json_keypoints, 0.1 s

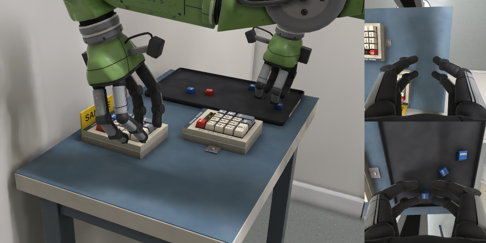R 371 -138 23, 15 0 -99, -3 -100 0, 24, tips 18 -20 131, 18 20 131, -18 20 130, -18 -20 131. L 478 250 102, -31 -10 -95, -2 99 -11, 30, tips 18 23 146, 18 -23 147, -18 -23 147, -18 23 147. Base. Camera 126 841 452, 38 -81 -44, -90 -44 2
{"right": {"points": [353.5, -137.9, 142.0, 372.0, -116.1, 23.4, 370.9, -159.9, 23.3], "thumb": [18.4, -20.0, 130.8], "index": [18.4, 19.9, 130.7], "middle": [-18.4, 19.9, 130.5], "ring": [-18.4, -20.2, 130.6]}, "left": {"points": [514.8, 262.8, 215.1, 477.3, 274.9, 99.1, 478.1, 225.6, 104.3], "thumb": [18.4, 22.8, 146.5], "index": [18.4, -22.7, 146.6], "middle": [-18.4, -23.0, 146.8], "ring": [-18.4, 22.5, 146.7]}, "base": [0.0, 0.0, 0.000]}

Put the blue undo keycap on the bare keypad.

{"right": {"points": [353.4, -137.9, 136.6, 371.8, -117.6, 17.9, 370.8, -158.4, 17.9], "thumb": [18.4, -17.0, 130.8], "index": [18.4, 16.9, 130.7], "middle": [-18.4, 17.0, 130.5], "ring": [-18.4, -17.2, 130.6]}, "left": {"points": [514.5, 262.8, 215.3, 477.0, 274.7, 99.2, 477.7, 225.5, 104.5], "thumb": [18.4, 23.0, 146.5], "index": [18.4, -22.6, 146.8], "middle": [-18.4, -23.3, 146.9], "ring": [-18.4, 22.9, 146.8]}, "base": [0.2, 0.1, 0.000]}
